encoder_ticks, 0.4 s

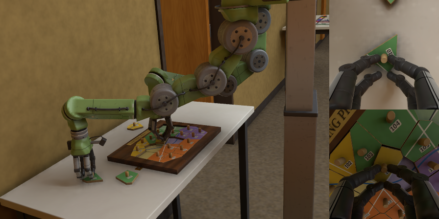R joints -40 2 48 61 124 143 -56, 431 97 43, 0 0 -100, -77 -63 0, 8, tips 18 -12 146, 18 12 146, -18 5 146, -18 -7 146. L joints 23 36 23 38 140 118 46, 608 420 25, 0 0 -100, -32 95 0, 11, tips 18 13 147, 18 -14 147, -18 -11 147, -18 13 147. Torso joints 706. Base. Camera -129 1424 657, 35 -88 -32, -93 -34 -10
1593,2069,2589,2746,3456,3678,1416,8,18,-12,146,18,12,146,-18,5,146,-18,-7,146,2308,2459,2305,2478,3642,3395,2570,11,18,13,147,18,-14,147,-18,-11,147,-18,13,147,706,0,0,2048

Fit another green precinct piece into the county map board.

1597,2067,2574,2757,3471,3661,1429,0,18,-5,144,18,3,142,-18,-4,142,-18,1,142,2308,2457,2306,2480,3642,3395,2570,0,18,6,145,18,-5,145,-18,-1,144,-18,3,144,706,0,0,2048
